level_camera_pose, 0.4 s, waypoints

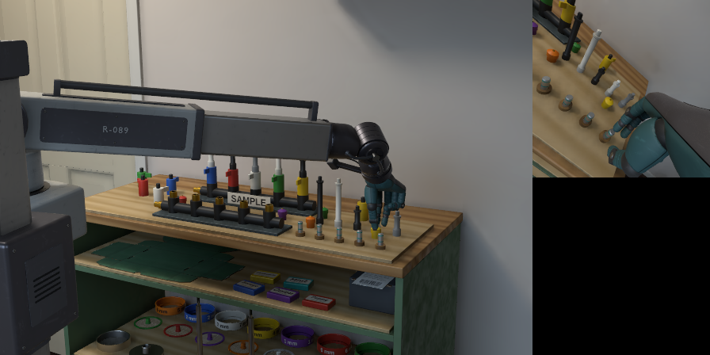R 247 464 1530, 0 100 0, 48 0 88, 20, tips 15 30 122, 23 65 122, 6 65 123, -9 31 78, -18 32 70. Base. Camera 1384, 0 23 97, 100 1 0
R562616632500600500548500588020t500500500i500500500m500500500r500500500l500500500 B500500500

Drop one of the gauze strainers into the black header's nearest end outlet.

R564621638500600500548500588022t500499501i500501501m500501500r500500499l500500501
